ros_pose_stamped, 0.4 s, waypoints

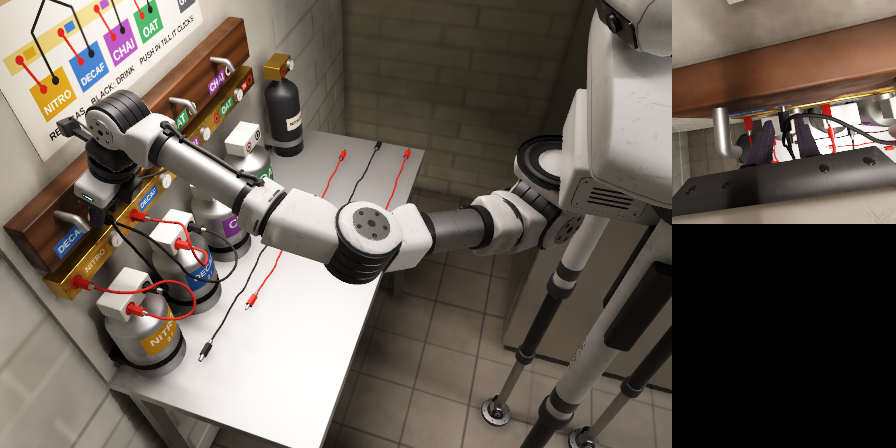R 932 244 406, 47 4 -88, 4 -100 -3, 28. Base. Camera 356 671 987, 25 -64 -73, -95 -32 -4
pose: {position: {x: 0.9322, y: 0.2442, z: 0.4060}, orientation: {x: -0.969, y: -0.018, z: -0.244, w: 0.018}}
gripper: {position: 0.0280}
base: {forward: 0.0000, left: 0.0000, turn_left: 0.000}

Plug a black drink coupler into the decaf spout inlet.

pose: {position: {x: 0.9028, y: 0.2400, z: 0.4378}, orientation: {x: -0.969, y: 0.012, z: -0.245, w: 0.009}}
gripper: {position: 0.0282}
base: {forward: 0.0001, left: 0.0000, turn_left: 0.000}
